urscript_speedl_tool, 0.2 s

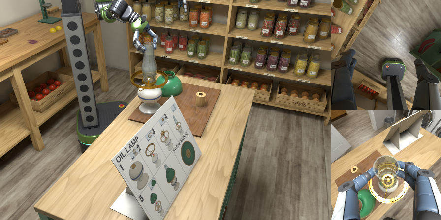R -77 525 1267, 37 69 -63, -85 -2 -52, 40, tips 0 -28 144, 12 29 146, -12 30 146. L 140 630 2327, 4 100 1, 23 0 -97, 126, tips 0 75 145, 12 -74 147, -12 -74 147. Base. Camera 886, 0 57 82, 100 0 0

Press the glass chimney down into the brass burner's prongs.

speedl(in_tool([0.000, 0.000, 0.000, 0.00, 0.00, 0.00]), a=5) # right
rq_move(204) # right
set_thumb([0.000, 0.000, 0.000]) # right
set_index([0.000, 0.000, 0.000]) # right
set_middle([0.000, 0.000, 0.000]) # right
speedl(in_tool([-0.001, -0.002, 0.000, 0.00, 0.00, 0.00]), a=5) # left
rq_move(0) # left
set_thumb([0.000, 0.000, 0.000]) # left
set_index([0.000, 0.000, 0.000]) # left
set_middle([0.000, 0.000, 0.000]) # left
set_base([0.000, 0.000, 0.00])
